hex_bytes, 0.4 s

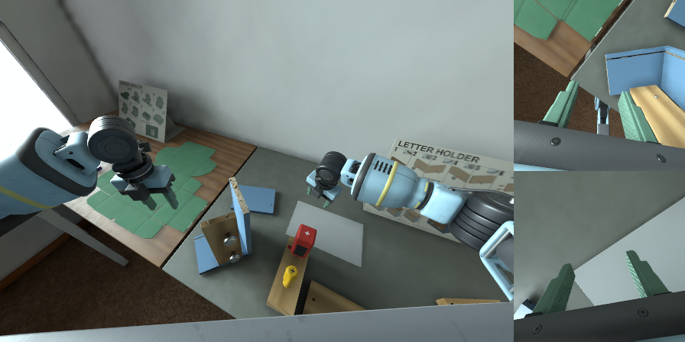R 240 548 403, 10 98 18, 66 7 -75, 66. L -253 389 266, 6 100 -1, 100 -6 2, 51. Base. Head -3 45. Camera 1375, 0 70 71, 100 0 0

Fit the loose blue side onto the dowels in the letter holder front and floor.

51C4777BAA4B5C939986DAADA52A7B6DA7D58AC899800800800800800
